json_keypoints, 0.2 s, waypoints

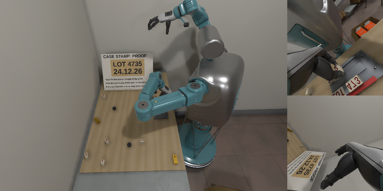R 444 66 523, 44 -12 -89, 76 58 30, 96, tips 15 -12 123, 21 106 124, 4 106 125. L 291 195 86, 14 10 -99, 80 58 17, 11, tips 15 -28 125, 16 -63 126, 6 -45 66. Base. Camera -25 899 925, 40 -57 -72, -82 -57 -1
{"right": {"points": [391.3, 80.9, 629.9, 399.7, 33.0, 505.8, 488.1, 99.8, 540.2], "thumb": [15.0, -12.0, 123.1], "index": [21.2, 105.7, 124.2], "middle": [4.0, 106.3, 125.3]}, "left": {"points": [275.2, 182.4, 204.2, 303.8, 203.8, 88.6, 279.2, 186.0, 83.3], "thumb": [15.4, -28.1, 124.6], "index": [15.6, -63.2, 125.8], "middle": [6.4, -44.7, 66.1]}, "base": [0.0, 0.0, 0.000]}

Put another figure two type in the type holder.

{"right": {"points": [391.6, 80.6, 629.7, 399.9, 32.6, 505.6, 488.3, 99.4, 540.0]}, "left": {"points": [273.6, 183.9, 200.2, 298.3, 201.3, 83.6, 282.3, 189.7, 80.3], "thumb": [16.0, -33.3, 123.1], "index": [16.4, -57.8, 123.6], "middle": [6.4, -44.6, 65.9]}}
